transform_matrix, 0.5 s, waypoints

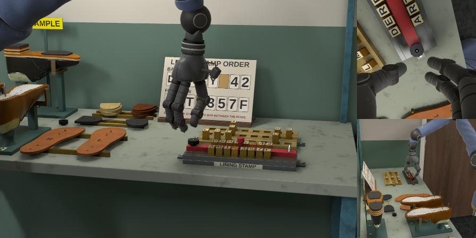R 404 -693 897, 0 9 -100, -80 60 5, 34, tips 0 -29 176, 15 28 178, -15 27 178. Base. Camera -1085 -783 1294, 96 7 -25, 7 -100 -1
matrix: -0.600 -0.800 0.000 0.404 -0.797 0.598 0.086 -0.693 -0.069 0.052 -0.996 0.897; gripper: 0.034; thumb: 0.000 -0.029 0.176; index: 0.015 0.028 0.178; middle: -0.015 0.027 0.178
base: 0.000 0.000 0.000

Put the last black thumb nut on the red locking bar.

matrix: -0.912 -0.410 0.005 0.475 -0.397 0.885 0.246 -0.597 -0.105 0.222 -0.969 0.902; gripper: 0.035; thumb: 0.000 -0.029 0.177
